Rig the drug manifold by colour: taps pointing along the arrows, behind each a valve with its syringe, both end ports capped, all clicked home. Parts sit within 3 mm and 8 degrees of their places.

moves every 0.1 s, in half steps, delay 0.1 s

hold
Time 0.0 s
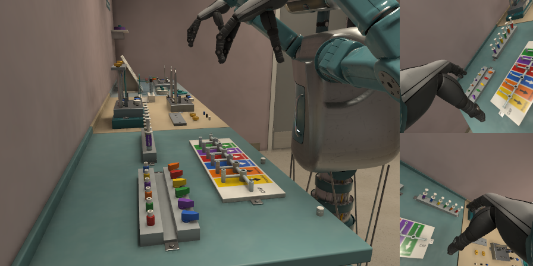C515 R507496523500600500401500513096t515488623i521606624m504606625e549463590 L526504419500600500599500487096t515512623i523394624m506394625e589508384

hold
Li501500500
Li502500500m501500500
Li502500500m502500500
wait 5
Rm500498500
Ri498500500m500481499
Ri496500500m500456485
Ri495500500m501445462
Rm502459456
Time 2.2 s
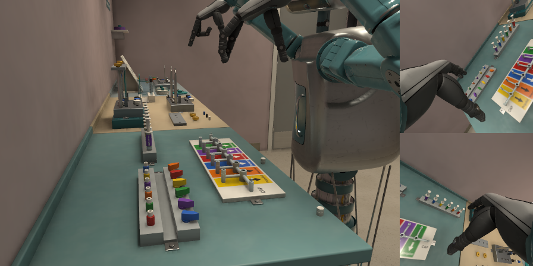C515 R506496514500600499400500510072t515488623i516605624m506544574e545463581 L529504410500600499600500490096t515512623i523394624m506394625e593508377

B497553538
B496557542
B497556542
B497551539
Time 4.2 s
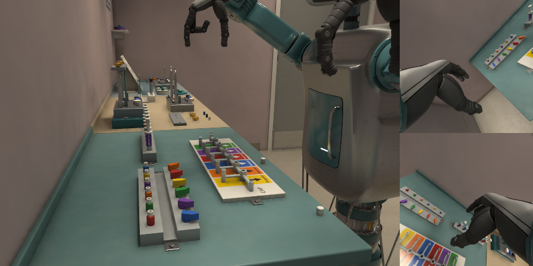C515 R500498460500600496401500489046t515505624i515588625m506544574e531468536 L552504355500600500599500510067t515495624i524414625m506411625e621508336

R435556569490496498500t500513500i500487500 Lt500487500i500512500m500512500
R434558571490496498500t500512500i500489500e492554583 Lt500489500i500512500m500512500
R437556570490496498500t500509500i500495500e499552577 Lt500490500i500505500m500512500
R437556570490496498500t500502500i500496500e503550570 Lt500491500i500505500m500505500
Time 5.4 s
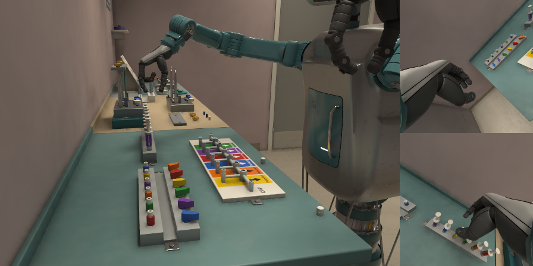C515 R461533502505597477402501481021t515522624i515572625m506544574e532499571 L552504355500600500599500510018t516468623i523436624m506435624e621508336

R485514518
R496504505500500500500
Li500499500
hold
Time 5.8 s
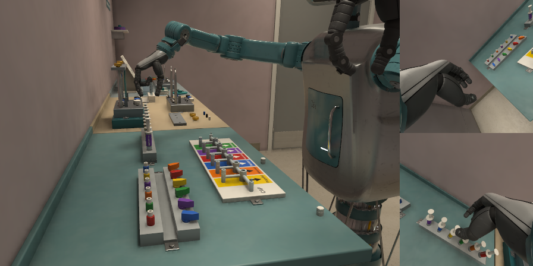C515 R459535505505597476402500480021t515522624i515572625m506544574e532500572 L552504355500600500599500510028t515475624i524432625m506432626e621508336

hold
hold
L499502497e494504498
Re500494500 L498504495e496508499
L498506495503502499500e500506500
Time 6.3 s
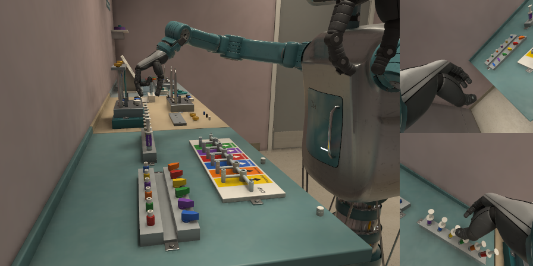C515 R459535505505597476402500480021t515522624i515572625m506544574e532500572 L552505354500600500600500510028t515475625i524432625m506432626e621509335

L498510493504502500500e504506500
R500500500 L497512490504502500500e504510500
L495516490506504500500e502514501
Re500504500 L494518489507504498500e502518501
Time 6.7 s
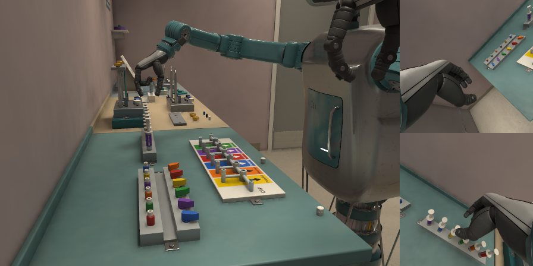C515 R459534505505597476402500480021t515522624i515572625m506544574e532500572 L551507353501600503600499508028t515475625i524432625m506432626e621511336

L492520486507506498500e501518503
L492522486508506501500e503520503
L490530488509506499500e501526503
L485532488511508500500e495528502
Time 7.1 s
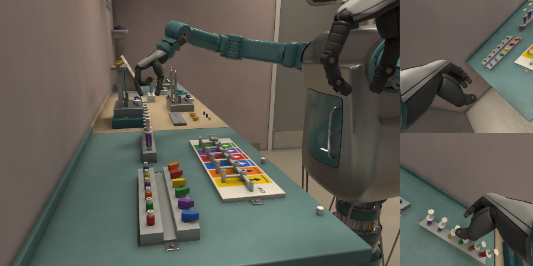C515 R459534505505597476402500480021t515522624i515572625m506544574e532500572 L550511351501600509600498504028t515475625i524432625m506432626e622515336

L483536489511510500500e495530502
L482538491512510502500e499532504
L479542494512510502500e494532504
L475544499512514502500e483536504
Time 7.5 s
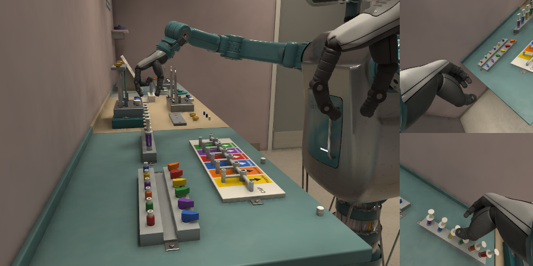C515 R459535504505597476402500480021t515522624i515572625m506544574e532500572 L546519349502598517600499497028t515475625i524432625m506432626e620522337

L469546503514516503500e479538505
L465548508514516503500e476540506
L460552515513518505500e474538507
L455552521511520504500e469536508
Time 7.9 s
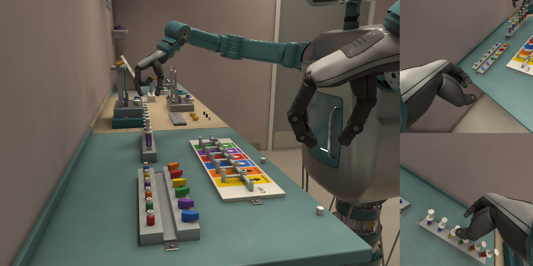C515 R459534504505597477402500480021t515522624i515572625m506544574e532500572 L539529350503596527599502485028t515475625i524432625m506432626e615530338

L453550529510522506500e462536509
L450548536510522506500e458536510
L447548544510524506500e455532511
L445544549508526507500e451528511
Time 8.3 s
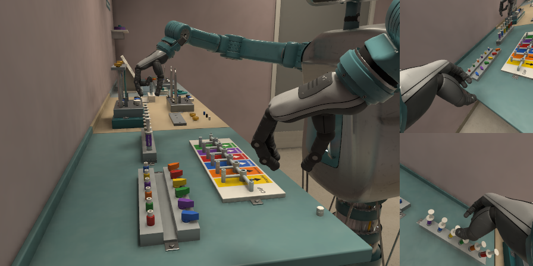C515 R459535505505597477402500480021t515522624i515572625m506544574e532500572 L529540357504594534595507469028t515475625i524432625m506432626e607537340

L444540556505526508500e446522513
L442538561503528508500
L445534565502528507500
L446530567499528508500e441508514
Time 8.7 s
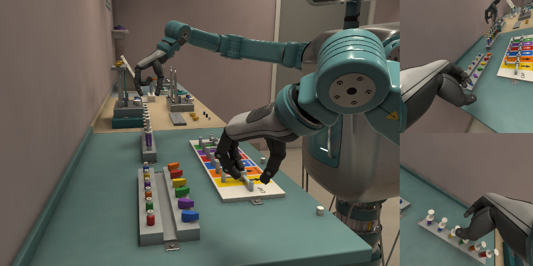C515 R459534504505597476402500480021t515522624i515572625m506544574e532500572 L517548370506593536586513451028t515475625i524432625m506432626e594540343

L448528568496528509500e444500513
L453524568496528509500e444496513
L457520567495528509500e445492515
L460518564492526510500e447486514
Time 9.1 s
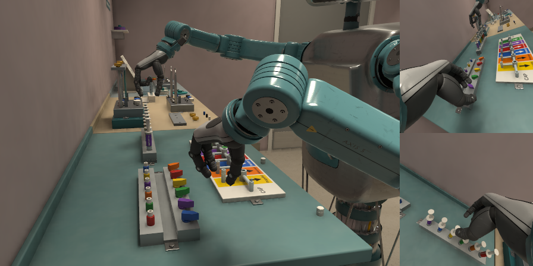C515 R459535505505597477402500480021t515522624i515572625m506544574e532500572 L506553384508594532573517434028t515475625i524432625m506432626e582540346

L464516559488524508500e449482515
L467516554488524508500e452480514
L471514549488522508500e456478513
L474512541486520508500e461476513
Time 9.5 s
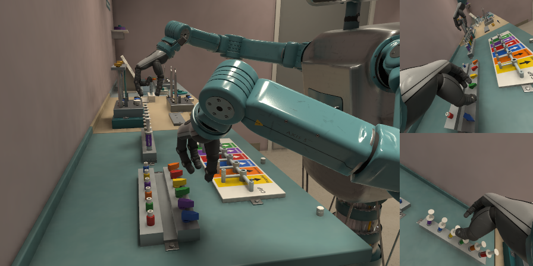C515 R459535505505597477402500480021t515522624i515572625m506544574e532500572 L499557396507597523558514420028t515475625i524432625m506432626e571535349

L478510536486520508500e463476512
L480510531486518508500e468476511
L482510525486514508500e472476511
L484506520489512506500e475476510
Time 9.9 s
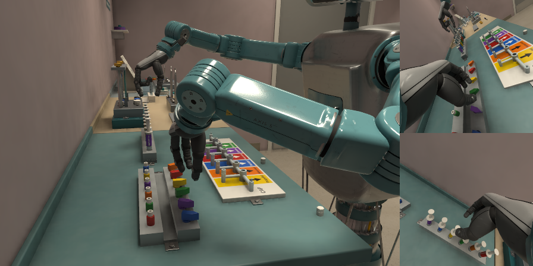C515 R459534505505597476402500480021t515522624i515572625m506544574e532500572 L494559403505599512546508411028t515475625i524432625m506432626e564530352

L486506514490512505500e480480507
L489506513490510505500e482482508
L490504509492508505500e487484506
L493502506492506503500e490486505
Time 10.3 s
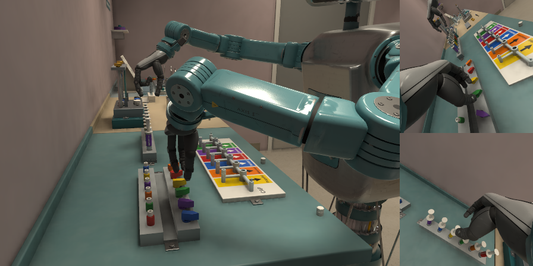C515 R459534504505597476402500480021t515522624i515572625m506544574e532500572 L491561406502600503538503408028t515475625i524432625m506432626e560526353

L495502502495504502500e493490502
L495502502497504501500
hold
hold
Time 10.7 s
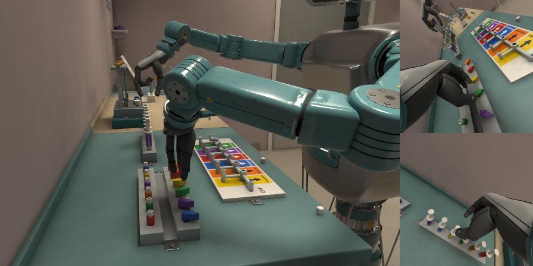C515 R459535504505597476402500480021t515522624i515572625m506544574e532500572 L490561406500600500535500406028t515475625i524432625m506432626e559525354

hold
hold
L500508500500498500500
L500516500
L500528500
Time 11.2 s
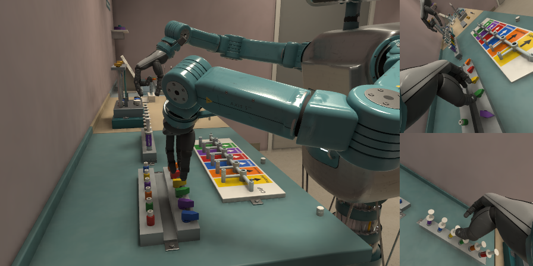C515 R459534505505597476402500480021t515522624i515572625m506544574e532500572 L490562406500600500536500407028t515475625i524432625m506432626e559526354

L500538500
L500544500
L500540500
L500524500
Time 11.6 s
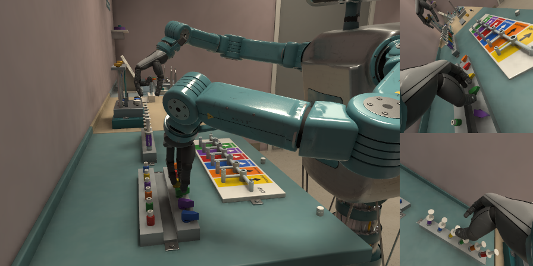C515 R459534505505597476402500480021t515522624i515572625m506544574e532500572 L490570406500600500536500407028t515475625i524432625m506432626e560529354

L500508500
hold
hold
Lt500494500i500504500m500506500
hold
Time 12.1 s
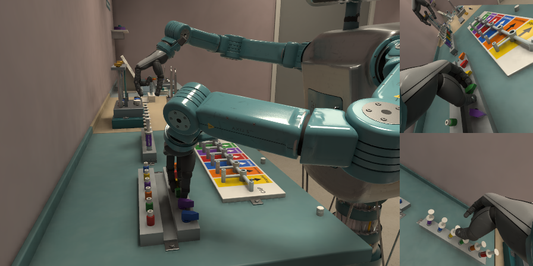C515 R459534505505597476402500480021t515522624i515572625m506544574e532500572 L490572406500600500536500407026t515474625i524432625m506433626e560530354

Lt500494500i500504500m500506500
Lt500495500i500504500m500506500
Lt500495500i500504500m500506500
Lt500495500i500505500m500506499
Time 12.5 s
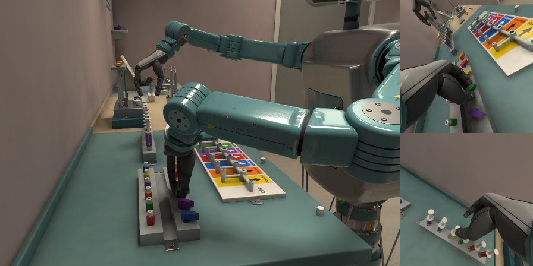C515 R459534505505597476402500480021t515522624i515572625m506544574e532500572 L490572406500600500536500407012t515467625i524438625m506441626e560530354

Lt500495500i500505500m500501499
Lt500500499i500505500
Lt500495499i499501500m500503499
Lt501489496i498503498m500507497
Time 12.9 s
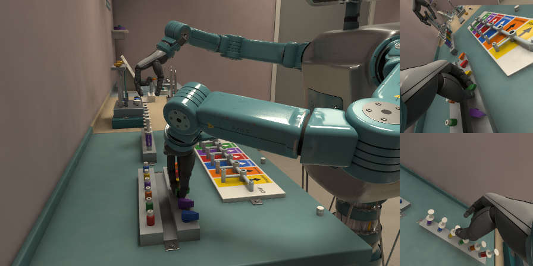C515 R459534505505597476402500480021t515522624i515572625m506544574e532500572 L490572406500600500536500407010t515466625i524441626m506442625e560530354

Lt502482494i498506497m500509496
Lt502482494i499508497m500510496
L500490500
L500474500t501484494
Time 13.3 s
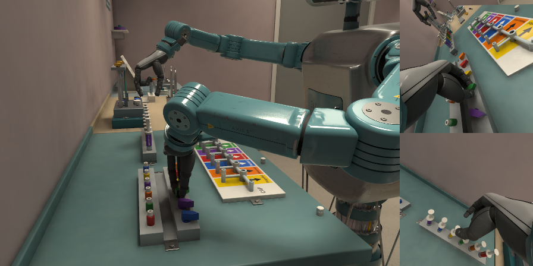C515 R459534504505597476402500480021t515522624i515572625m506544574e532500572 L490572406500600500536500407007t515463624i524441625m507442626e560529354

L500460504
L503454514m498511495
L508460535500502500500
L514470563e483486511
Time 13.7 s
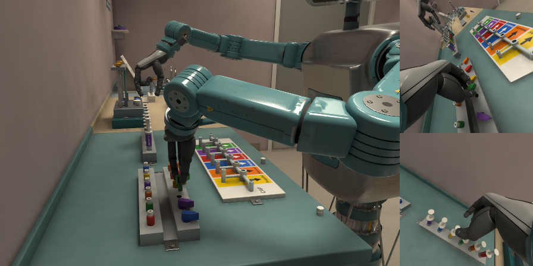C515 R459534504505597476402500480021t515522624i515572625m506544574e532500572 L490563410500600500535500406007t515464624i524441625m506443626e559527355

L520480587500504500500
L524488599500506500500
L525496604500506500500
L525496604500504500500
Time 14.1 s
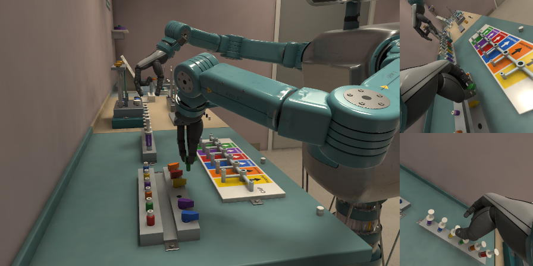C515 R459535505505597476402500480021t515522624i515572625m506544574e532500572 L495560430500600500532500405007t515464624i524441625m506443626e553526360

L525494604500504500500
L525496604500506500500
L524496605502506501500e460494555
L525496604502506501500e463494559
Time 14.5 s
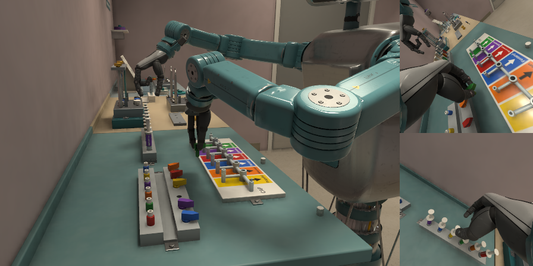C515 R459535505505597477402500480021t515522624i515572625m506544574e532500572 L500559452500600500529500404007t515464624i524441625m506443626e545526371

L525494604500506500500
L526496604500506500500
L525496604500506500500
L525496604502506501500
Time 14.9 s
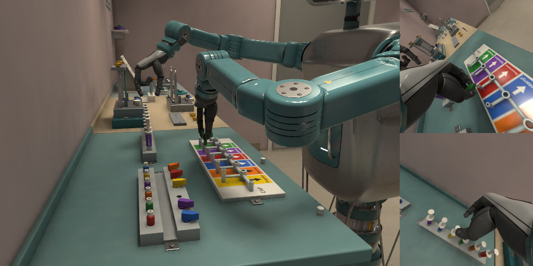C515 R459535505505597476402500480021t515522624i515572625m506544574e532500572 L506558474500600499524499403007t515464624i524441625m506443626e537526386

L525496604502504501500
L525496604502504501500
L522498598500504500500
L521504590500504500500e492490576
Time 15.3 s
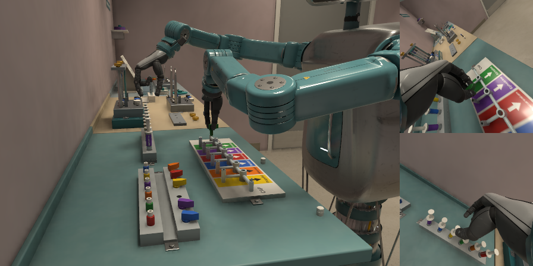C515 R459534505505597476402500480021t515522624i515572625m506544574e532500572 L511558496500600499521499402007t515464624i524441625m506443626e533525405

L517512568e496490556
L510520540502502501500e498490527
L504520517e499492508
L500510504e498494499
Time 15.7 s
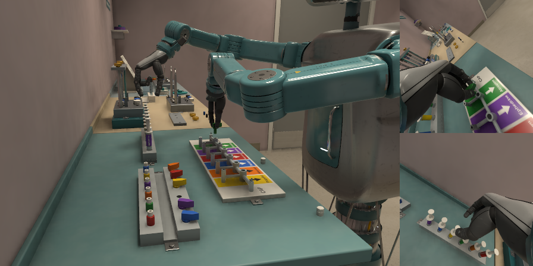C515 R459534504505597476402500480021t515522624i515572625m506544574e532500572 L513561506500600500519500402007t515464624i524441625m506443626e533523413

L500504500
hold
hold
L501502498500508500500
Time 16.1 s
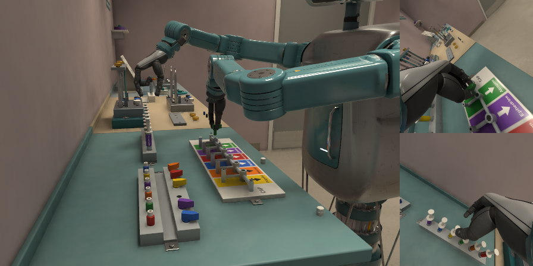C515 R459534504505597476402500480021t515522624i515572625m506544574e532500572 L513562506500600500519500402007t515464624i524441625m506443626e532522412

L500504496500514500500e499492497
L500504496500516500500
L500504496500516500500e499488497
L501506496500510500500
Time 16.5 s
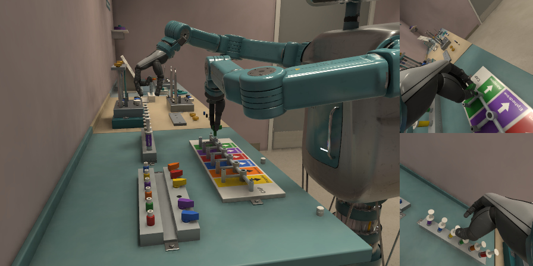C515 R459534505505597476402500480021t515522624i515572625m506544574e532500572 L514562505500600500508500400007t515464624i524441625m506443626e532521412

L499508497e499490497
L500514500e498496499
L500516500
L500512500
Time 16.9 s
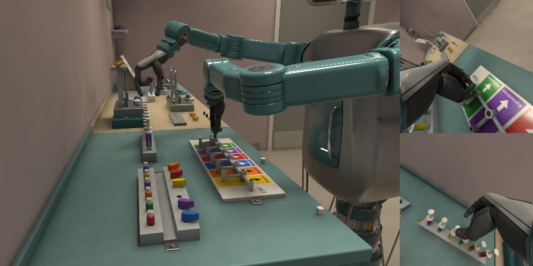C515 R459535505505597476402500480021t515522624i515572625m506544574e532500572 L513564505500600500507500400006t515463624i524441625m506443626e532520412

Lt500485495i498508497
hold
hold
L499504497
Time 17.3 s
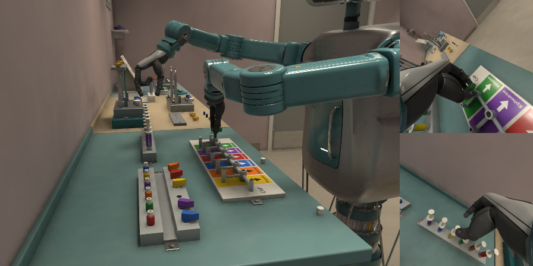C515 R459534504505597476402500480021t515522624i515572625m506544574e532500572 L513564505499600500507500400007t515464624i524441625m506443626e532520412

L499496497
L500490500
L500484500
hold
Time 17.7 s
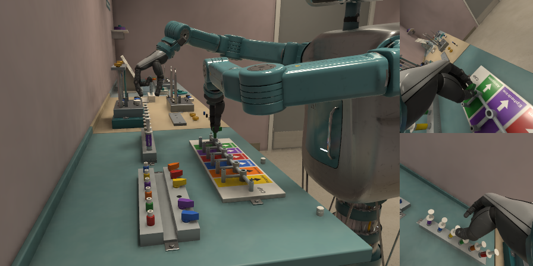C515 R459535504505597476402500480021t515522624i515572625m506544574e532500572 L513562505500600500507500400007t515464624i524441625m506443626e532519412

hold
hold
L499504502
L499506504e499490504
L499508504e499484504
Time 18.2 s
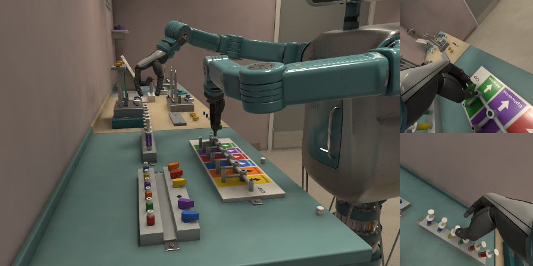C515 R459534505505597476402500480021t515522624i515572625m506544574e532500572 L513563505500600500507500400007t515464624i524441625m506443626e532518412

L499508502e499486502
L500512500
L501514498
L501512498
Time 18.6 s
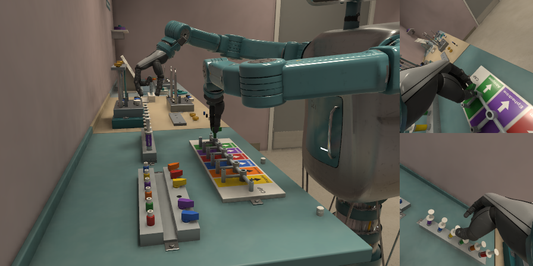C515 R459534505505597476402500480021t515522624i515572625m506544574e532500572 L513564505500600500507500400007t515464624i524441625m506443626e532517412

hold
hold
hold
L498506499t500492498i499504499m500505498
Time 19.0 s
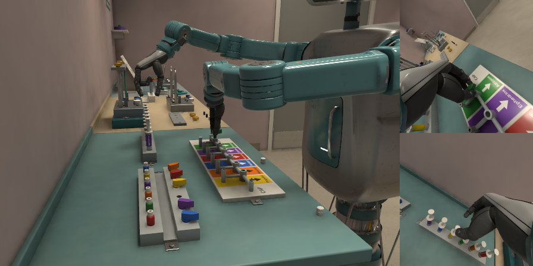C515 R459534505505597476402500480021t515522624i515572625m506544574e532500572 L513566505500600500507500400007t515464624i524441625m506443626e532518412

L498514499t501500500i500501500m500501500
L500514500t500501500i500499500m500499500
L500508500t500501500i500498500m500498500
Lt499502500i500498500m500498500
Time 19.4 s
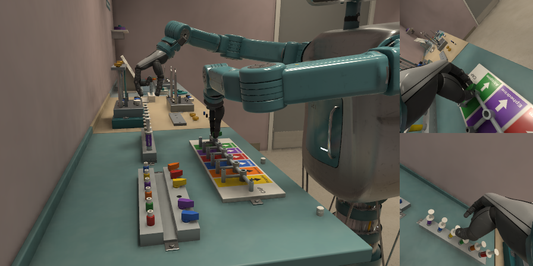C515 R459534505505597476402500480021t515522624i515572625m506544574e532500572 L513568505500600500507500400011t515466625i524439625m506441626e532519412

L500496500t500502500i500497500m500497500
L500478500t500508499i500492500m500491499
L499466497t500507500i500493500
L490474477t500506500i500496500
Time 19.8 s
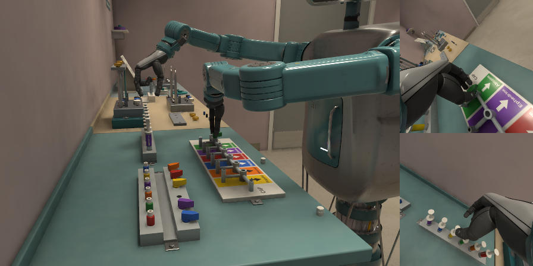C515 R459534505505597476402500480021t515522624i515572625m506544574e532500572 L513564505500600500507500400024t515472624i524433625m506434625e532517412

L482492459
L485504466m501499500
L496508488
L501512498
